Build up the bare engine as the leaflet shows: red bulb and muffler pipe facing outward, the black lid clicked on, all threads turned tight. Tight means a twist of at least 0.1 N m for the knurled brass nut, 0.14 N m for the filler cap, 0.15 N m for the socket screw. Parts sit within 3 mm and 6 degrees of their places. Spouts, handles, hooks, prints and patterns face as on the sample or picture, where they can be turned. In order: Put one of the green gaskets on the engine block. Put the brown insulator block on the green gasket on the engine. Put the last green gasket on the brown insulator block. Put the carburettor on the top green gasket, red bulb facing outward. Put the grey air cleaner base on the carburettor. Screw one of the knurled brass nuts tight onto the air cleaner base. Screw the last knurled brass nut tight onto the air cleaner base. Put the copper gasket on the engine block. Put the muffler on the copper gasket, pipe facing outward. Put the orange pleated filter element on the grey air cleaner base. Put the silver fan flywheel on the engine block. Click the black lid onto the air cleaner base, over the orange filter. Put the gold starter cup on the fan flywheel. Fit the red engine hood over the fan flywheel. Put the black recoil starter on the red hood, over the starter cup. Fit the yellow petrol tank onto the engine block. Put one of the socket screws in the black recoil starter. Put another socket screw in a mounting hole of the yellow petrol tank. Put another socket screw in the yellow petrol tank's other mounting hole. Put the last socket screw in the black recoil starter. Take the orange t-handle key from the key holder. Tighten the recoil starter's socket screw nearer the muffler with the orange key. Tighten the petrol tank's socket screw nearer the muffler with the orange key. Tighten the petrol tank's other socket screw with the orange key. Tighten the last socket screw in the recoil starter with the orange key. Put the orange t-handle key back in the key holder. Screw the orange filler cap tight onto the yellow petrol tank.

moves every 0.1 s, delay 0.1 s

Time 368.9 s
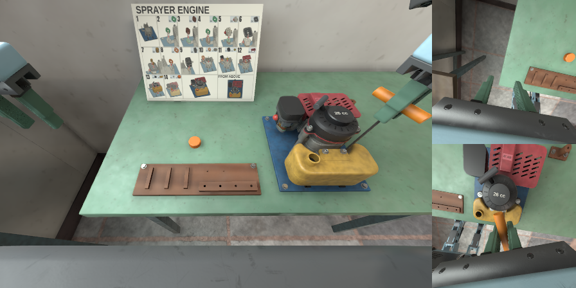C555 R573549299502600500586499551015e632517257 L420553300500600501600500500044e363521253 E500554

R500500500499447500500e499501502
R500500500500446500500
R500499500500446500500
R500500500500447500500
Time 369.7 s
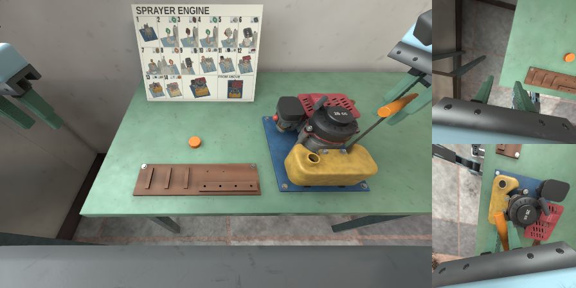C555 R573549299502600499446501584015e632522259 L420554301500600501600500500044e363522253 E500554

R500500500500446500500e501494496
R500499500500447500500
R500500500500447500500
R500501500500447500500e500498499
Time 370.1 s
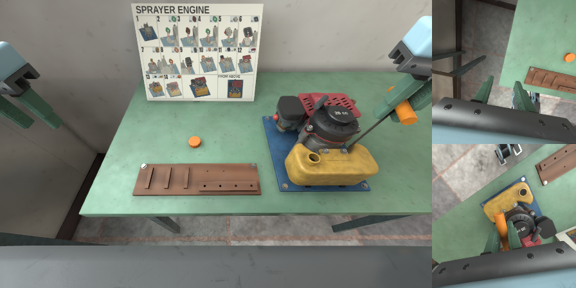C555 R573549299502600500402502519015e632521259 L420553300500600501600500500044e363521253 E500554

R500500500500450500500
R500500500500469500500
R499502500500489500500
R499503500
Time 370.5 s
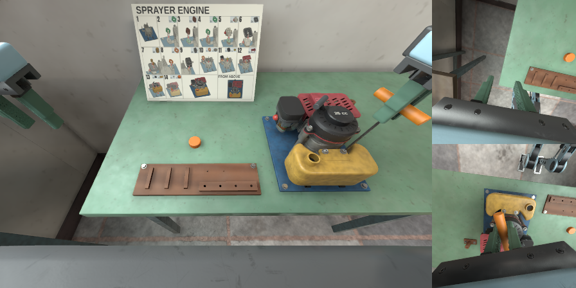C555 R573550299502600500407502463015e632522259 L420554301500600501600500500044e363522253 E500554

R500504500
hold
R500501500
hold
